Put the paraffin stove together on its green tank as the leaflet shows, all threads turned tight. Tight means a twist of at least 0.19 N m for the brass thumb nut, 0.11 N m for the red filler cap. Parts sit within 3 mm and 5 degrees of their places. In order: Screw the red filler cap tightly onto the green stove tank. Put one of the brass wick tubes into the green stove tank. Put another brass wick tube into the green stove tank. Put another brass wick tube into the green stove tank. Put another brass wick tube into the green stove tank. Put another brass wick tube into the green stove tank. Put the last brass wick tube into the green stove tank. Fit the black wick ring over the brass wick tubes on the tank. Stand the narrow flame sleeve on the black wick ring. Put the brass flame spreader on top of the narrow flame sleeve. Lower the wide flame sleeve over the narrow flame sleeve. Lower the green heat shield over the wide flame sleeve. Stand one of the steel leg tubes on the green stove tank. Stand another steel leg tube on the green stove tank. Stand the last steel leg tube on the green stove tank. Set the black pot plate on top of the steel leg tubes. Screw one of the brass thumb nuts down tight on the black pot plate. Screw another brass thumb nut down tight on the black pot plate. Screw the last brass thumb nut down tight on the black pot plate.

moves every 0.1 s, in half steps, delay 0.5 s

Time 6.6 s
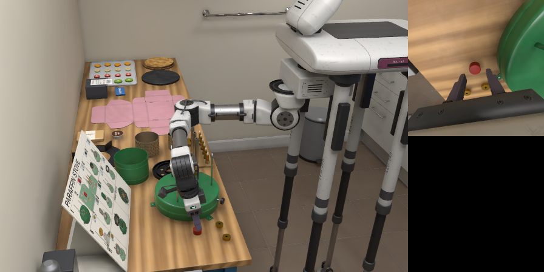C529 R498742531520598503481500598045e485685620

hold
hold
R500518498
R500534496
R500538498
R500528500
R500516500
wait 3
R500500500500500500460
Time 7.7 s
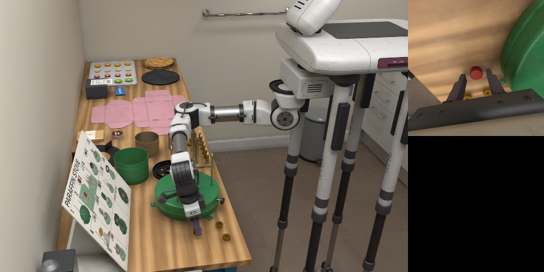C529 R498749530520598503481500598045e485688619

R500500500500500500460
R500500500500498500460
R500500500500500500460
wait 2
R498496500
R498474500
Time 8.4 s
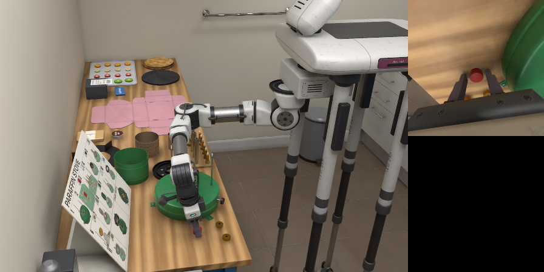C529 R498749530520598503480500598029e485689619

R500446500
R500414502
R500396504
R500388516
R500396534
R497418563
